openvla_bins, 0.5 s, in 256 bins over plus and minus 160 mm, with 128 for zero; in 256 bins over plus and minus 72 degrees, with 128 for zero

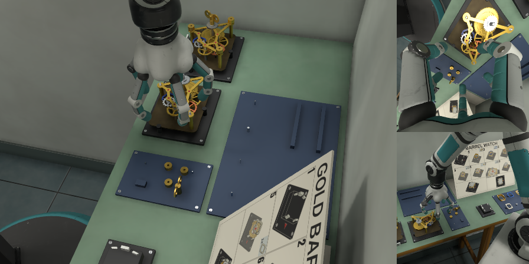R -51 -63 819, 6 62 78, 86 36 -36, 99, tips 0 -58 147, 53 -18 146, 34 47 146, -34 45 146, -53 -17 146. Base. Camera 711, -6 -62 -78

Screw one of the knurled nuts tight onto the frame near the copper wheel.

125 142 118 126 106 101 132 128 134 128 123 129 128 125 123 128 131 123 128 133 129 128 128 128 128
